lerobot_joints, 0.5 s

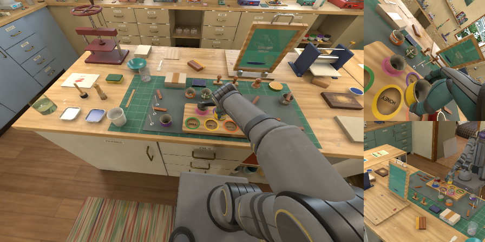R joints -2 -18 12 131 -30 39 46, 406 33 112, -2 -11 -99, 97 -26 1, 52, tips 13 7 105, 18 72 105, 3 72 106. Torso joints 470. Base. Head 6 54. Camera 11 166 572, 58 6 -81, 10 -99 0
{"j1.pos": -2.2, "j2.pos": -17.5, "j3.pos": 11.6, "j4.pos": 130.5, "j5.pos": -30.3, "j6.pos": 39.3, "j7.pos": 46.0, "grip.pos": 65, "thumb_x.pos": 12.8, "thumb_y.pos": 7.2, "thumb_z.pos": 104.5, "index_x.pos": 18.1, "index_y.pos": 71.9, "index_z.pos": 105.3, "middle_x.pos": 3.5, "middle_y.pos": 71.9, "middle_z.pos": 105.6, "t1.pos": 469.8, "forward.pos": 0.0, "left.pos": 0.0, "turn_left.pos": 0.0, "pan.pos": 5.8, "tilt.pos": 54.5}

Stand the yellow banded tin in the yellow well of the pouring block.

{"j1.pos": -1.8, "j2.pos": -16.4, "j3.pos": 19.4, "j4.pos": 136.2, "j5.pos": -35.3, "j6.pos": 37.1, "j7.pos": 58.8, "grip.pos": 46, "thumb_x.pos": 12.8, "thumb_y.pos": 11.3, "thumb_z.pos": 104.5, "index_x.pos": 18.0, "index_y.pos": 69.0, "index_z.pos": 105.3, "middle_x.pos": 3.7, "middle_y.pos": 70.8, "middle_z.pos": 105.4, "t1.pos": 469.8, "forward.pos": 0.0, "left.pos": -0.1, "turn_left.pos": 0.0, "pan.pos": 5.8, "tilt.pos": 54.5}
